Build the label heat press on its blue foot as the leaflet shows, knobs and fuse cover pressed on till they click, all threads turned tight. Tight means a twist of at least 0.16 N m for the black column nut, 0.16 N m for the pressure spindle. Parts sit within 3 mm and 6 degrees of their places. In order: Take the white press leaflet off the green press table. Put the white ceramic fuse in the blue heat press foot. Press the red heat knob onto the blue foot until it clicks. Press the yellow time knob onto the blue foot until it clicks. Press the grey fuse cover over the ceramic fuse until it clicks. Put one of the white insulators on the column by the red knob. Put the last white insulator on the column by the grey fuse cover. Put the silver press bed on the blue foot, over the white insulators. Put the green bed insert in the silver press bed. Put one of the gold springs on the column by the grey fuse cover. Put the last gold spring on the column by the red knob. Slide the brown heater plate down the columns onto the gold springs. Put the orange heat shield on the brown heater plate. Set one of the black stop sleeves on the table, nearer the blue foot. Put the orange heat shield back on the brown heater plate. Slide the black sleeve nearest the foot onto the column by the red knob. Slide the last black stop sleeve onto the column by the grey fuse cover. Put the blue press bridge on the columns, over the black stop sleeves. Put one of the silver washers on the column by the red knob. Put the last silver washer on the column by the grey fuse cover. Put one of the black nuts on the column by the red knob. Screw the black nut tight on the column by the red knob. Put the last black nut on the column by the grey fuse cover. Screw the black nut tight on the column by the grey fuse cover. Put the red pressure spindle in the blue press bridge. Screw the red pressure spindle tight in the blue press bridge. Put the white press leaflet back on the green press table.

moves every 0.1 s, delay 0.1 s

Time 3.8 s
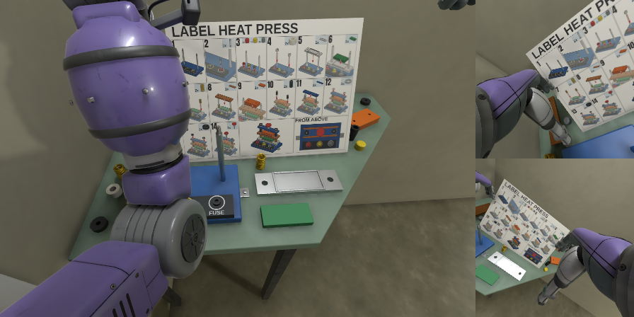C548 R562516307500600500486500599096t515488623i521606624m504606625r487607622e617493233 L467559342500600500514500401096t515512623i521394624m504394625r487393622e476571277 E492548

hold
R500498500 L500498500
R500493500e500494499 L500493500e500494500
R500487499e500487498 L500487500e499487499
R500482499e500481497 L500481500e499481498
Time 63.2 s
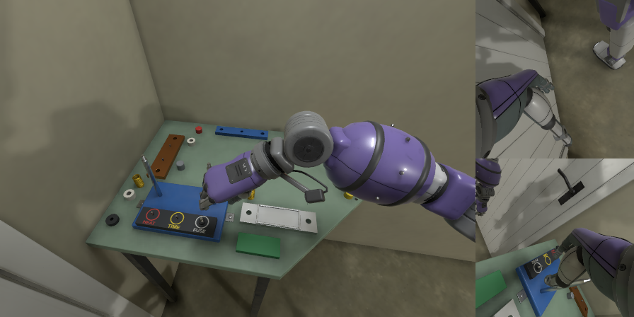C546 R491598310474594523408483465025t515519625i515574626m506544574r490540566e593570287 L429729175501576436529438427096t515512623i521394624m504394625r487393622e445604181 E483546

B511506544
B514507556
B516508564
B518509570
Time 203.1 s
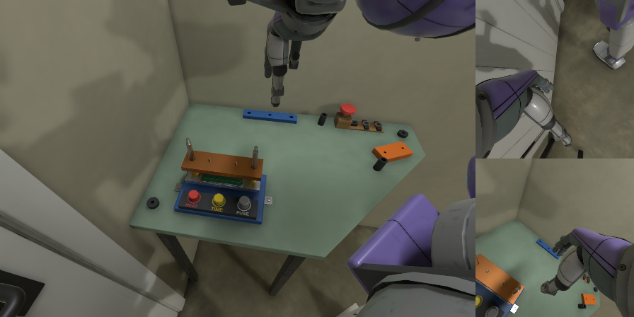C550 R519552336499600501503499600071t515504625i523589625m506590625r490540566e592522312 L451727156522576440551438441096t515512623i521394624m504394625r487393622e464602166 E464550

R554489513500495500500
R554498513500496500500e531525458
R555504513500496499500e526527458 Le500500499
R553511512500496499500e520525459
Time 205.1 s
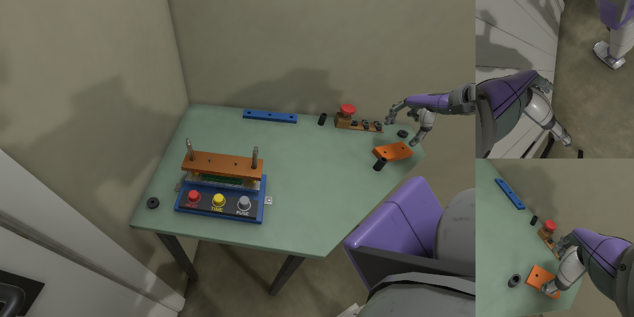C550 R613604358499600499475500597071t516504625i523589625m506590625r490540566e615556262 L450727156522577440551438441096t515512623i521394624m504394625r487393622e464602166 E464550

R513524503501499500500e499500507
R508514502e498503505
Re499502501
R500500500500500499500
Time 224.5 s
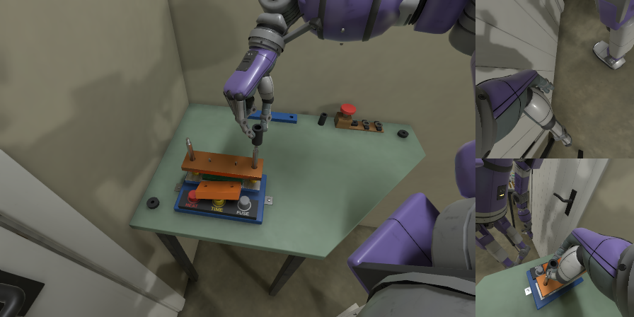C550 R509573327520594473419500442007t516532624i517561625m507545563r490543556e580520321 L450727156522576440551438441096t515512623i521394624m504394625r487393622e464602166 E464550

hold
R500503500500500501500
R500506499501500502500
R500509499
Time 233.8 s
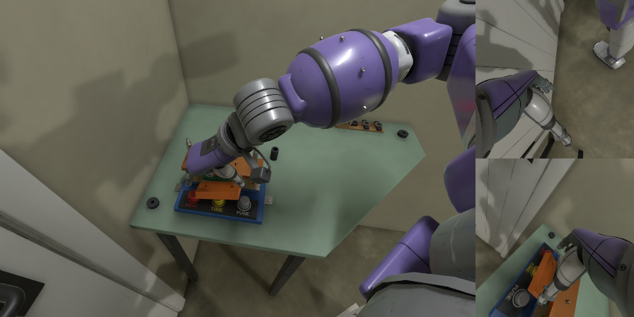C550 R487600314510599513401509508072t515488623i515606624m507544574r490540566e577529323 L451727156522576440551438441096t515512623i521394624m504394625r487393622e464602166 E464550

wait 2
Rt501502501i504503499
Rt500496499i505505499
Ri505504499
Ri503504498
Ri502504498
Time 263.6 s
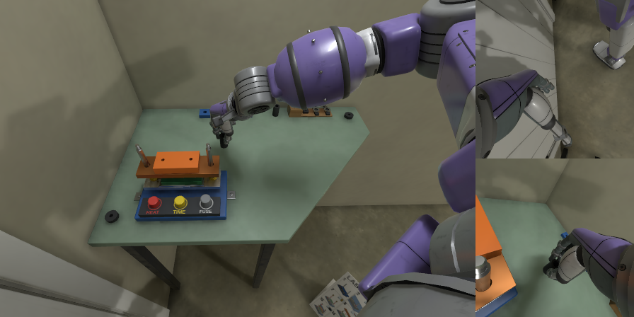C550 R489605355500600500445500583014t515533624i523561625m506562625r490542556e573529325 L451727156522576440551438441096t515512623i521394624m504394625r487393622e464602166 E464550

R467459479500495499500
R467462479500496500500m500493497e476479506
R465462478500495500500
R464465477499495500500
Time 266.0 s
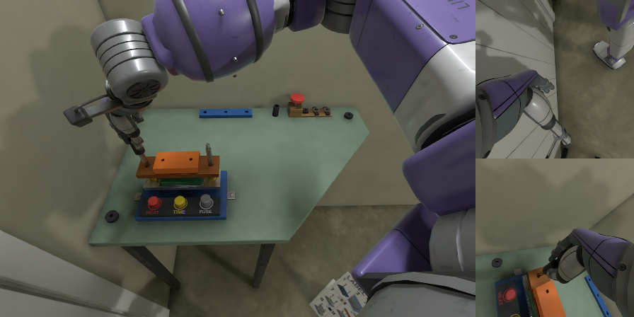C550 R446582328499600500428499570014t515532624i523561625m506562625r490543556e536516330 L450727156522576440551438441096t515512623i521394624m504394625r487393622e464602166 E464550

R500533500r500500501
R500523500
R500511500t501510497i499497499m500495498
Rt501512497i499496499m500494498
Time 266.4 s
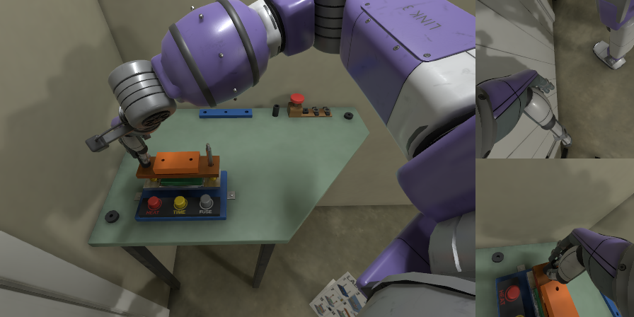C550 R447594328499600500428499570014t515532624i524561625m506562625r490543556e535523330 L450727156522576440551438441096t515512623i521394624m504394625r487393622e464602167 E464550

R500501500i499495499m500493498r500500499
Rt501512497
hold
Rt500506498i500498499m500497498
Rt500500499i500501500m500500499r500500501
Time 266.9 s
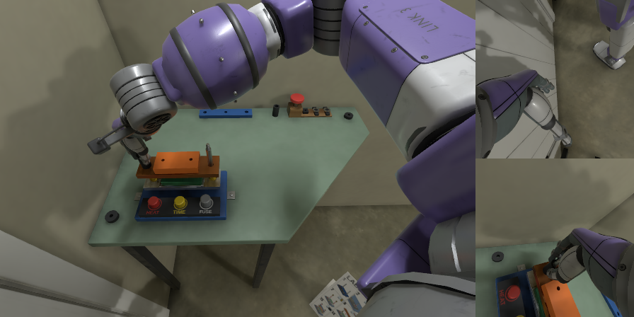C550 R447594328499600500428499570014t515532624i523560625m506561625r490543556e535523330 L451727156522576440551438441096t515512623i521394624m504394625r487393622e464602167 E464550

Rt500499500m500501500
Rt500499500i500502500m500502500
Rt500498500i500503500m500502500
Rt500498500i500503500m500503500
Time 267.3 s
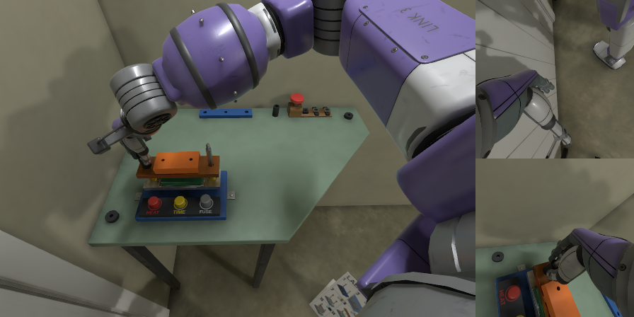C550 R447594328499600500428499570017t515530624i524562625m506563625r490543556e535523330 L451727156522576440551438441096t515512623i521394624m504394625r487393622e464602167 E464550

Rt500492500i500509500m500508500r500499503
Rt500492500m500508500r500498506
Rr500498506
Rr500499505
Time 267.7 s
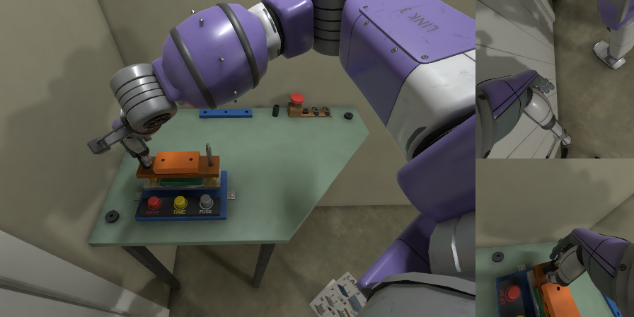C550 R447594328499600500428499570033t515523624i524571625m506571625r490541561e535523330 L450727156522576440551438441096t515512623i521394624m504394625r487393622e464602167 E464550

Ri500501500r500500504
hold
hold
hold
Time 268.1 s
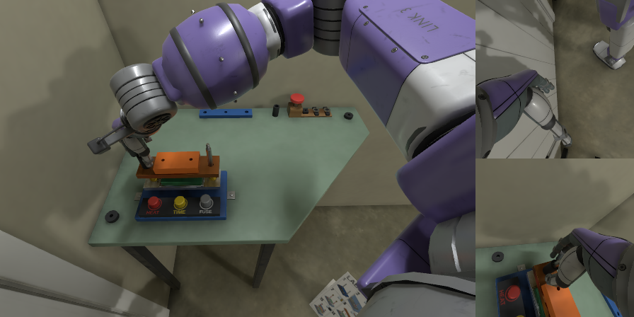C550 R447594328499600500428499570036t515521624i524572625m506573625r490541566e535523330 L450727156522576440551438441096t515512623i521394624m504394625r487393622e464602167 E464550

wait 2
R500494500
R500484500e502488499
R502481503e505487499
R505488509501499499500e509493500
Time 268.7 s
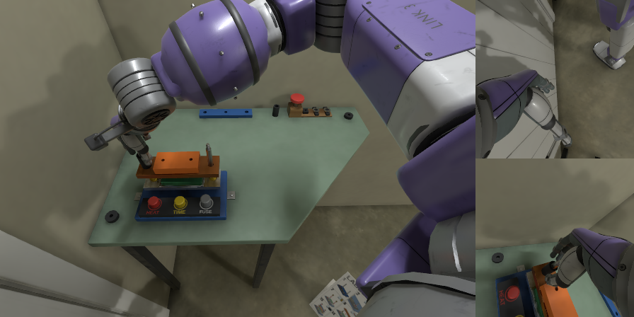C550 R447589328499600500428499570036t515521624i524572625m506573625r490541566e536519330 L451727156522576440551438441096t515512623i521394624m504394625r487393622e464602166 E464550

R509495515501498499500e511496500
R512497521501498499500
R511498518
R506499509
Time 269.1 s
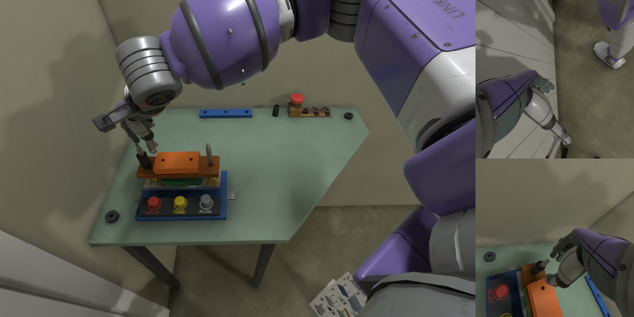C550 R451587335500600502427499568036t515521624i524572625m506573625r490541566e542518330 L450727156522576440551438441096t515512623i521394624m504394625r487393622e464602167 E464550

hold
hold
Rt500499501i500502501m500499500
Rt500492502i499510502m499492496
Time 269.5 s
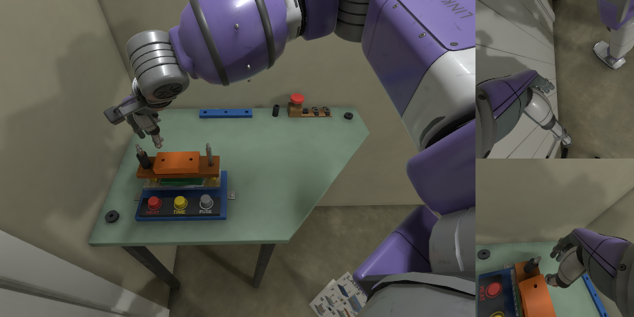C550 R452587336500600502427499568036t515521624i524572625m506573625r490541566e542518330 L451727156522576440551438441096t515512623i521394624m504394625r487393622e464602167 E464550

Rt500481502i496522502m499478479
Rt500473499i495528499m500472459
Rt500475497i494522496m501481460
Ri495511497
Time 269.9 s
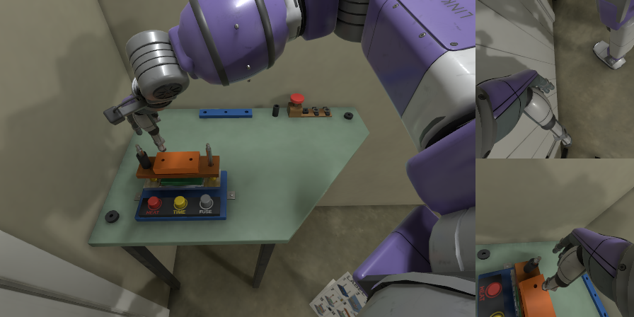C550 R452587336500600502427499568054t515503626i520594627m505549603r490541566e542518330 L451727156522576440551438441096t515512623i521394624m504394625r487393622e464602167 E464550

Rm501500488
Rm500500495
Rm500501497
R509499508501497499500t500505501i499496501
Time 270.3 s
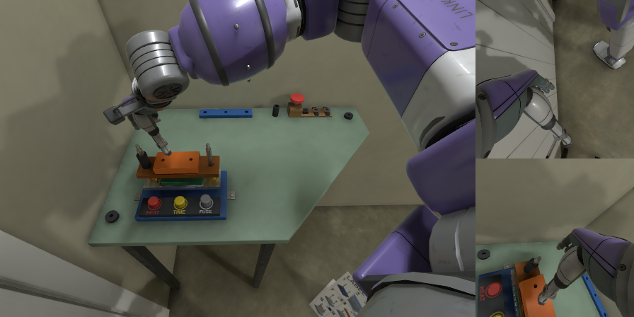C550 R451587336500600502427499568071t515488623i516604624m506543576r490541566e542518330 L451727156522576440551438441096t515512623i521394624m504394625r487393622e464602167 E464550

R525497522503494497500t500510501i499490501
R538498532505492496500t501512501i500488501e538497497
R542501535505492496500t500513500i500491499e540499495
R543505536505492496500t500512500i500491499e539501494
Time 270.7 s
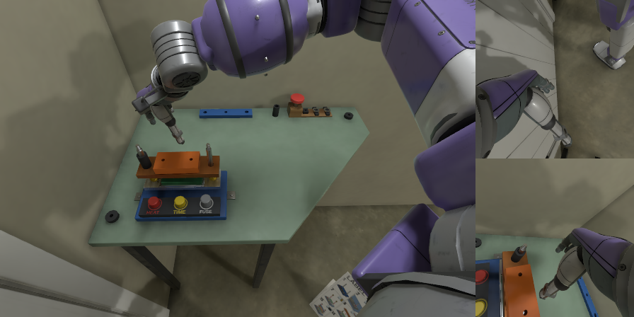C550 R463586346504600507421499561054t515499624i515592626m506544575r490541566e556518329 L450727156522576440551438441096t515512623i521394624m504394625r487393622e464602166 E464550

R541508535504493497500t500513500i500490500
R540509535504493497500t500513500i500487500
R542511535504494497500t500511500i500488500
R542512535504494497500t500501500i500498500
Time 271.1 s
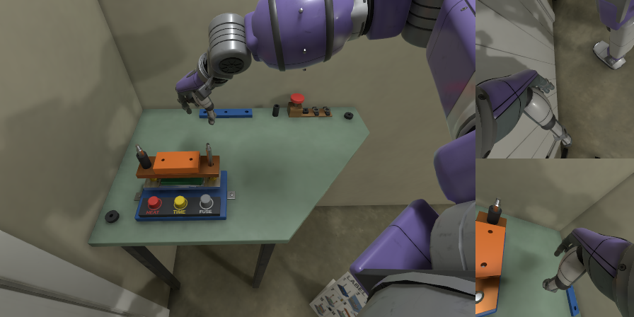C550 R479589359507599513415499553034t515513624i515581626m506544575r490541566e567520326 L451727156522576440551438441096t515512623i521394624m504394625r487393622e464602166 E464550

R541512534504494498500t501507499i501492499m500500498r500500499e523505491
R540513534504494498500t500501500i500497500m500500499r500499500e519508492
R541514535505493498500t500503500e516511493
R541516534505493497500t500504500i500496500e513513494
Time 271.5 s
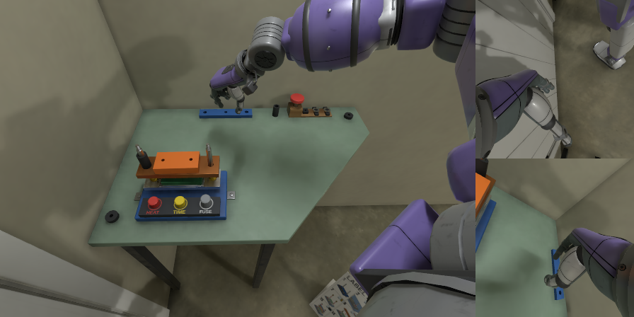C550 R496594374509598519411499546023t515520624i515572625m506544573r490540565e577523323 L450727156522577440551438441096t515512623i521394624m504394625r487393622e464602167 E464550

R541516535505494498500t501513498i502487497m500500498r500501498e509511496
R540517535504494498500t500501500i500501500m500500501r500501500
R540516534505493498500r500500501
R540517533505493498500
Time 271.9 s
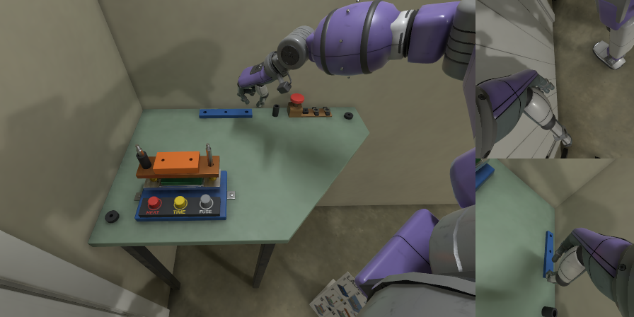C550 R516602391510596527407500536015t516526624i516567625m506544573r490541565e581530321 L451727156522576440551438441096t515512623i521394624m504394625r487393622e464602166 E464550

R538517531505493498500
R534515528505493498500
R527512524505494498500t500499500
R518509516
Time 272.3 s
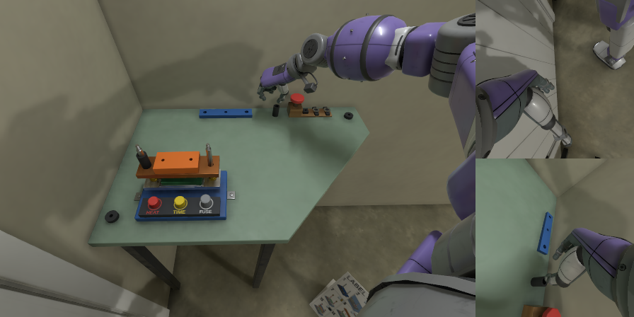C550 R531608404509594534404500526021t515522624i515572625m506544574r490540566e579537321 L450727156522576440551438441096t515512623i521394624m504394625r487393622e464602166 E464550

R508504507
R502500502501499500500
hold
hold
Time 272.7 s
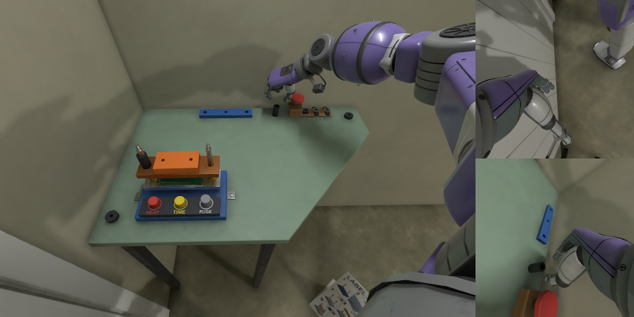C550 R535610407509593536403500524022t515521624i515572625m506544574r490540566e578539322 L451727156522576440551438441096t515512623i521394624m504394625r487393622e464602167 E464550

hold
R499506498
R499512496
R499515497
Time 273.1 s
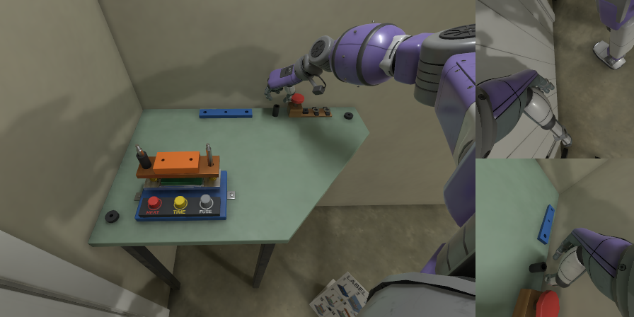C550 R535611406509593536403500524022t515521624i515572625m506544574r490540566e578539322 L451727156522576440551438441096t515512623i521394624m504394625r487393622e464602167 E464550

R500514499
R500513500
R500512500
R499508499
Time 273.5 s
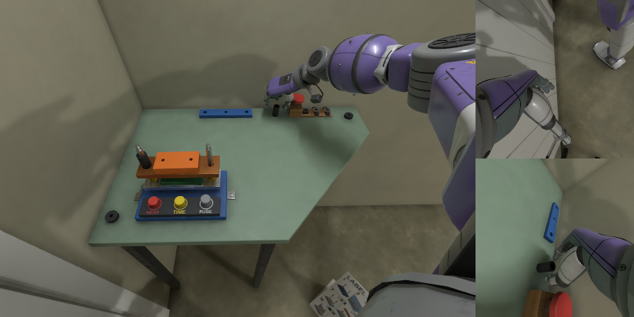C550 R534618406509593536403500524022t515521624i515572625m506544574r490540566e576543322 L450727156522576440551438441096t515512623i521394624m504394625r487393622e464602166 E464550

R500503500
hold
hold
Rt500503500i500498500
Rt500508500i500492500
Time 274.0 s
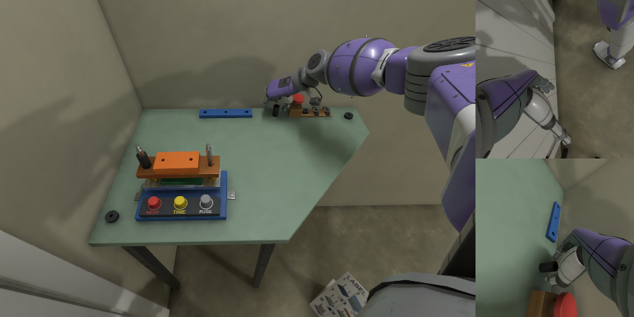C550 R534619406509593536403500524022t515521624i515572625m506544574r490540566e576543322 L451727156522576440551438441096t515512623i521394624m504394625r487393622e464602166 E464550

Rt500502500i500498500
Rt500508498i500492498m500500498r500500499
Rt500502500i500497500m499500500r500501500
Rt500502500r500501500
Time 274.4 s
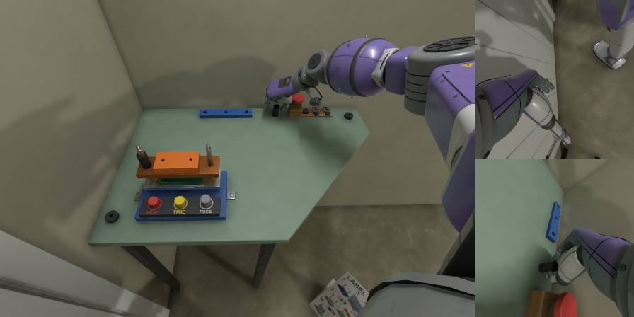C550 R534619406509593536403500524011t515528623i515565624m506544573r490540566e576543322 L451727156522576440551438441096t515512623i521394624m504394625r487393622e464602166 E464550

Rt500497501i500503501m500500501
Rt501507499i501493498m500500499r500500499
Rt501515496i502485495m501500497r500500497
Rt500501500i499499500m500500501r500499500
Rt500504499i500497499m500500501
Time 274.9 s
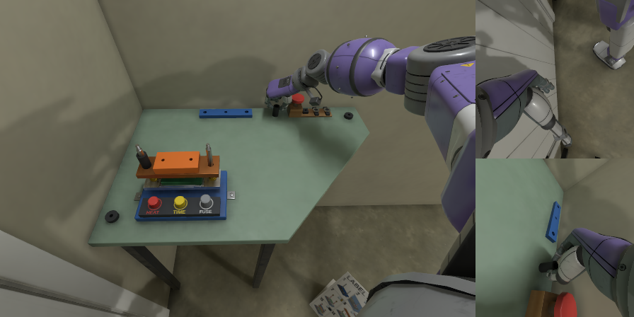C550 R534619406509593536403500524008t515531624i516563625m506544572r490541564e576543322 L451727156522576440551438441096t515512623i521394624m504394625r487393622e464602166 E464550

Rt501511497i501489497m500500498r500500499
Rt502518494i503482494r500500497
Rm500500497
Rt502518494i503483494m500500497r500500497
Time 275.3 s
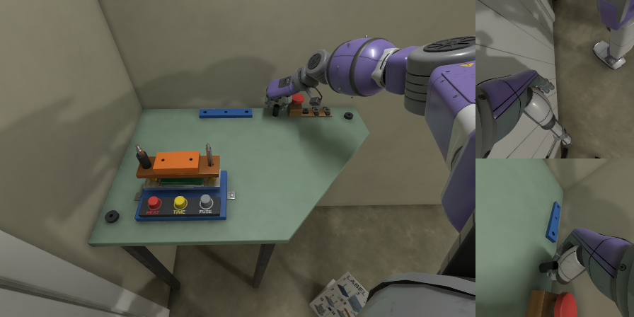C550 R534619406509593536403500524007t515531624i516562625m506544571r490540564e576543322 L451727156522576440551438441096t515512623i521394624m504394625r487393622e464602166 E464550

Rm500500497r500500497
Rm500500497
R500499500m500500497r500501497e499495501
R499492499
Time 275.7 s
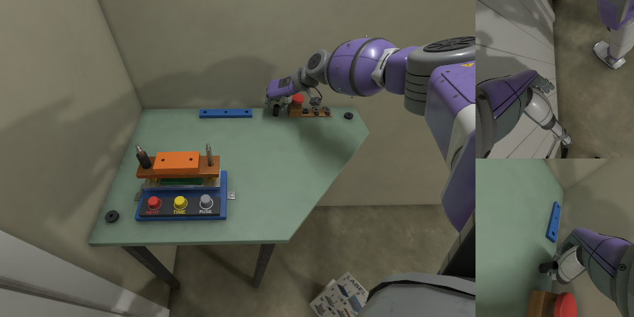C550 R534619406509593536403500524007t514531623i516562625m507544567r490540560e576542322 L451727156522576440551438441096t515512623i521394624m504394625r487393622e464602167 E464550

R497485496m500500497r500501497
R494481490500498500500
R489479483500495500500
R484474475500493500500t504518494m500501498r500501499
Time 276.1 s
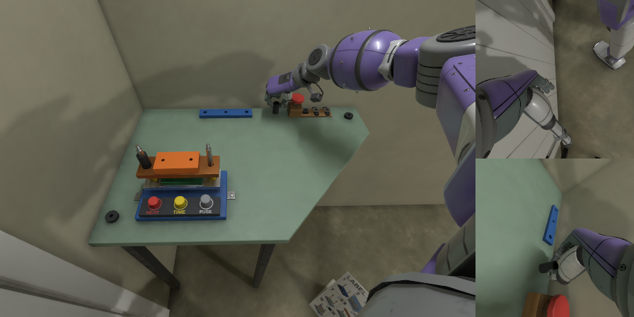C550 R533614404508593537403500523007t514531623i516562625m507544564r490541557e579539321 L450727156522576439551438441096t515512623i521394624m504394625r487393622e464602167 E464550

R479469467500493500500
R477467464499493500500
R477468463499493500500
R476470462499493500500
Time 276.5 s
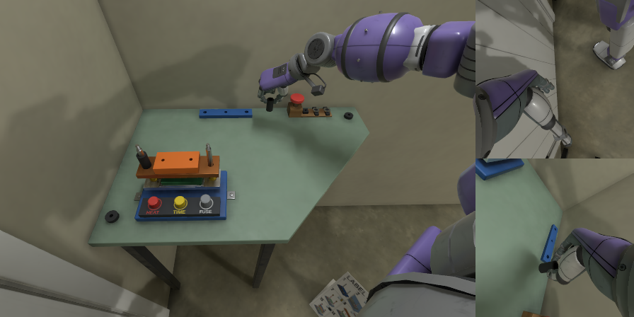C550 R524600390504593538401500512007t515531624i516562625m507545562r490542556e589531315 L450727156522577440551438441096t515512623i521394624m504394625r487393622e464602167 E464550

R475471462499493500500
R475472462499493500500
R475473461500493500500
R475475460500494500500
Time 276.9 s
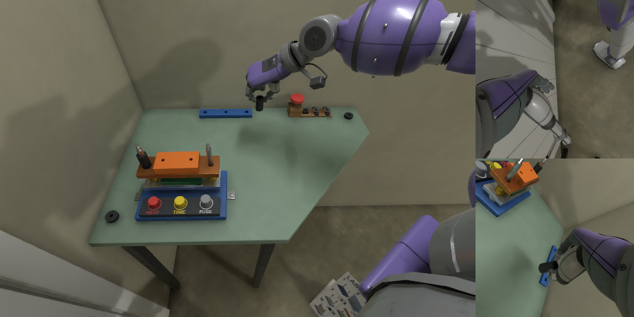C550 R513587373501593538400500502007t515531624i516562625m507545562r490542556e594529311 L451727156522576440551438441096t515512623i521394624m504394625r487393622e464602167 E464550

R474476460499494500500
R473477459499493500500
R473479458499492500500e496493504
R473482458499492500500e494492506
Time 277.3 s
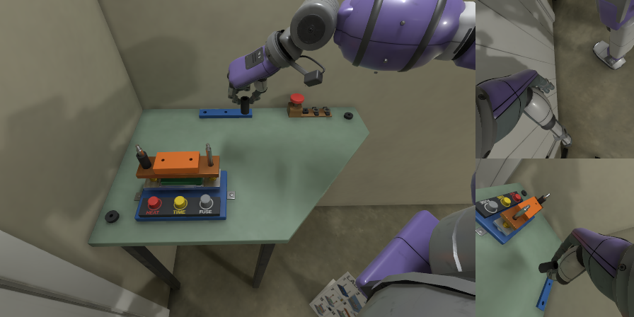C550 R502577356498593538400500493007t515531624i516562625m507545562r490542556e594528312 L451727156522576439551438441096t515512623i521394624m504394625r487393622e464602167 E464550

R473485457499492500500e491492508
R473490458500492500500e488493510
R474494459500492501500e486493511
R478501465499492501500e486494510
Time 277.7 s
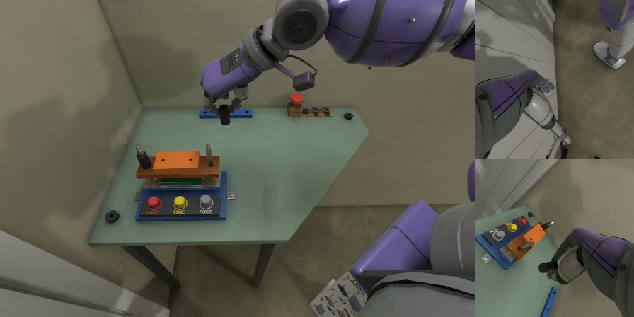C550 R490572338493593537402500481007t515531624i516562625m507545562r490542556e589525315 L451727156522576440551438441096t515512623i521394624m504394625r487393622e464602167 E464550

R483505473499493500500
R490504485500495500500
hold
R500500499
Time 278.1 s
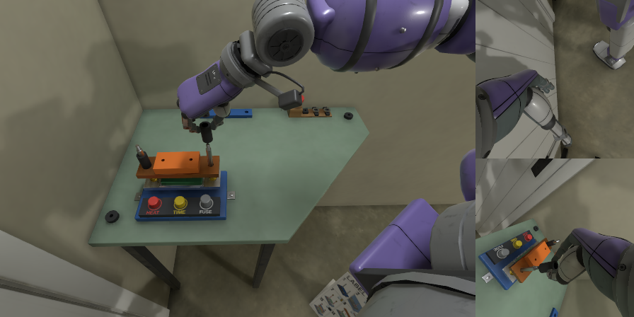C550 R484573329490593536404500473007t515531624i516562625m507545562r490542556e585523318 L451727156522576439551438441096t515512623i521394624m504394625r487393622e464602167 E464550

hold
R500501500
R501503501499500501500
R502506500
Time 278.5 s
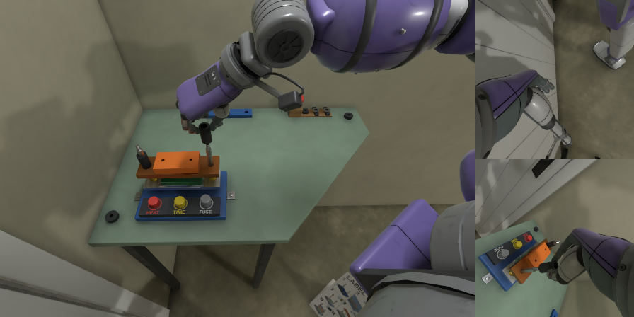C550 R484573328490593536404500473007t515531624i516562625m507545562r490542556e585524318 L450727156522576440551438441096t515512623i521394624m504394625r487393622e464602167 E464550

R501509500
R500511500
R500511500
R500511500
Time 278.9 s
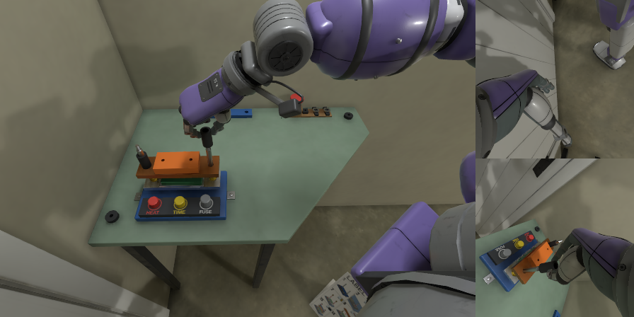C550 R484577328489593535404499473007t515531624i516562625m507545562r490542556e586525317 L450727156522576440551438441096t515512623i521394624m504394625r487393622e464602167 E464550

R500512500
R500514500
R500524500
R500533500
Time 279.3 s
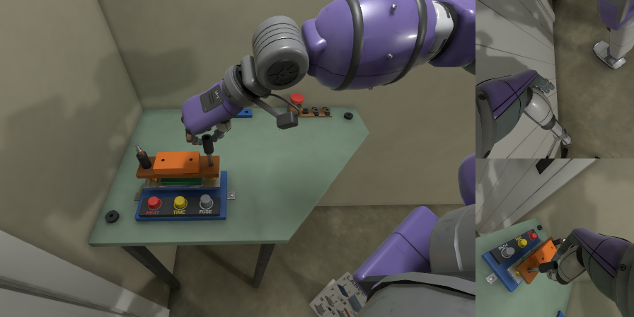C550 R484582328489593535404499473007t515531624i516562625m507545562r490542556e586526318 L450727156522576440551438441096t515512623i521394624m504394625r487393622e464602167 E464550

R501529499
R500517500t505518494i502484494r500501500
R500508500
hold
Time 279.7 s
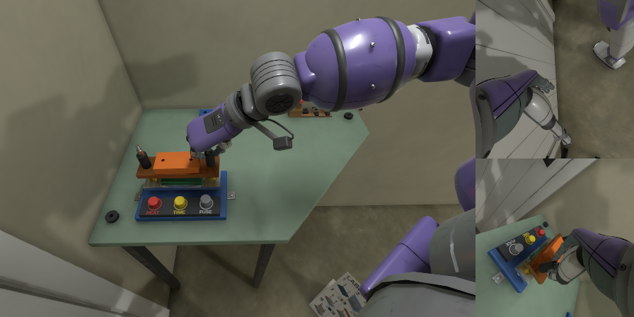C550 R484593328489593535404499473007t515531624i516562625m507545562r490543556e584530319 L450727156522576440551438441096t515512623i521394624m504394625r487393622e464602167 E464550

hold
hold
Rt501509498i501492498
Rt499500500i500499500
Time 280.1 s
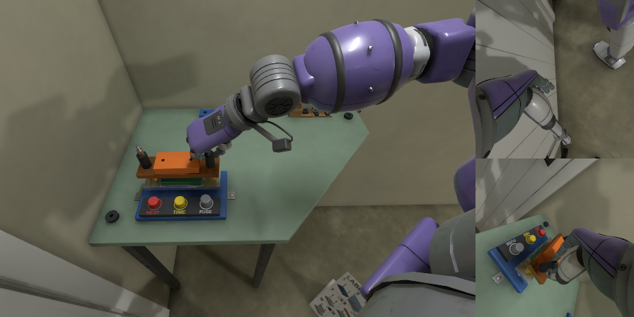C550 R484593328489593536404499473007t517531624i516562624m507545562r490543556e584530319 L450727156522576440551438441096t515512623i521394624m504394625r487393622e464602167 E464550

Rt500499500i500501500
Rt500499500i500501500
Rt500499500i500502500
Rt500498500i500502500
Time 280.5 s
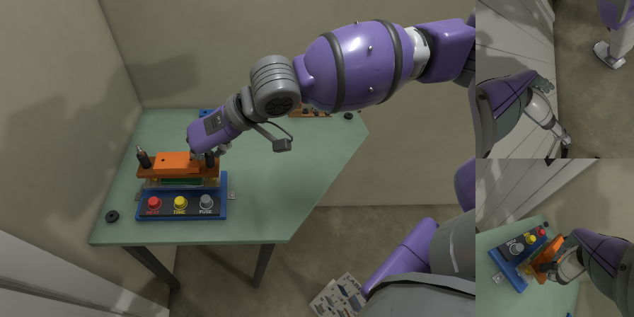C550 R484593328489593536404499473011t516529624i515564625m507545562r490543556e584530319 L450727156522576440551438441096t515512623i521394624m504394625r487393622e464602167 E464550

Rt500491500i500510500m500499505r500498504
Rt500485500i500515500r500497506
Rt499482500i500519500m500499511r500497507
Rt499481500i500519500r500499506
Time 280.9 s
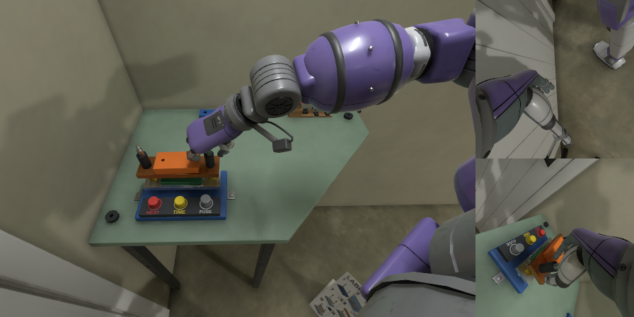C550 R484593328489593536404499473027t516518624i515576625m507544564r490541560e584530319 L450727156522577440551438441096t515512623i521394624m504394625r487393622e464602167 E464550

R500501502t499481500i500518500m499500509
Rt500486500i500513500m499500511
R500503503m499500511r500500501
Rm499502511
